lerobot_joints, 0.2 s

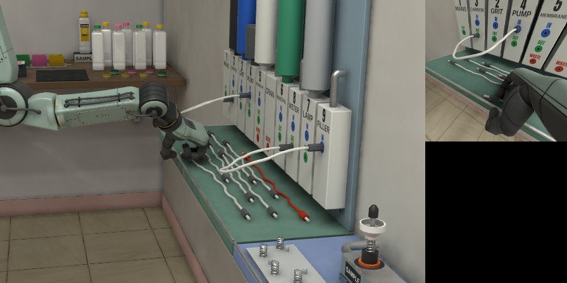R joints 15 7 92 38 -72 -16, 599 29 6, -6 47 -88, 99 13 0, 20, tips 22 29 129, 23 83 131, 8 53 89, -14 48 79. Torso joints 690. Camera 163 -1747 552, 27 93 -26, 96 -28 2
{"j1.pos": 15.2, "j2.pos": 6.7, "j3.pos": 91.9, "j4.pos": 37.7, "j5.pos": -72.4, "j6.pos": -16.3, "grip.pos": 17, "thumb_x.pos": 22.5, "thumb_y.pos": 29.1, "thumb_z.pos": 128.6, "index_x.pos": 22.8, "index_y.pos": 83.4, "index_z.pos": 130.5, "middle_x.pos": 8.3, "middle_y.pos": 52.6, "middle_z.pos": 89.1, "ring_x.pos": -13.6, "ring_y.pos": 48.0, "ring_z.pos": 79.4, "t1.pos": 689.5}

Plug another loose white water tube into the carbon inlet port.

{"j1.pos": 16.6, "j2.pos": 7.7, "j3.pos": 90.3, "j4.pos": 38.3, "j5.pos": -72.9, "j6.pos": -17.7, "grip.pos": 17, "thumb_x.pos": 22.2, "thumb_y.pos": 29.0, "thumb_z.pos": 128.5, "index_x.pos": 22.5, "index_y.pos": 82.6, "index_z.pos": 130.4, "middle_x.pos": 8.3, "middle_y.pos": 52.6, "middle_z.pos": 89.2, "ring_x.pos": -13.6, "ring_y.pos": 48.3, "ring_z.pos": 79.1, "t1.pos": 689.5}
